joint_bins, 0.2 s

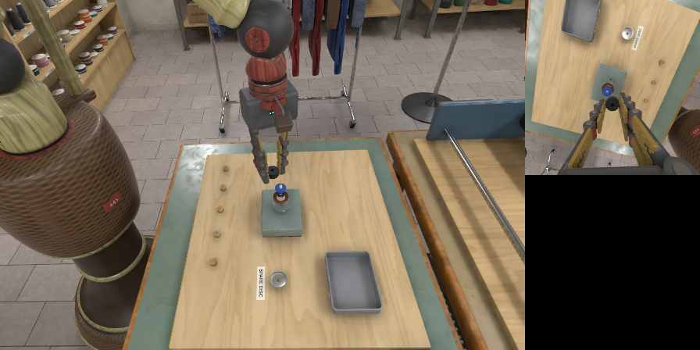R joints -9 21 24 83 0 51 -125, 648 102 159, 0 0 -100, -72 -70 0, 26. Torso joints 258. Camera 864 -332 623, -34 62 -71, 90 43 -6

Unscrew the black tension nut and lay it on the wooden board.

125 114 135 146 128 117 160 42 128
